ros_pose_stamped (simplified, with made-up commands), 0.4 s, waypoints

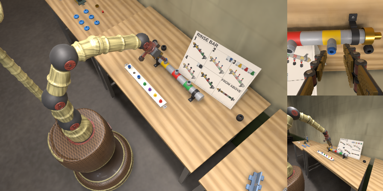R 700 25 140, 49 2 -87, -3 100 0, 36. Base. Camera 163 -658 1208, 23 43 -87, 81 -58 -7
pose: {position: {x: 0.6998, y: 0.0246, z: 0.1399}, orientation: {x: -0.014, y: 0.967, z: 0.005, w: 0.256}}
gripper: {position: 0.0364}
base: {forward: 0.0000, left: 0.0000, turn_left: 0.000}

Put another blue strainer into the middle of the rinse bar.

pose: {position: {x: 0.6311, y: 0.0807, z: 0.1336}, orientation: {x: -0.060, y: 0.964, z: 0.015, w: 0.257}}
base: {forward: 0.0002, left: -0.0002, turn_left: 0.000}
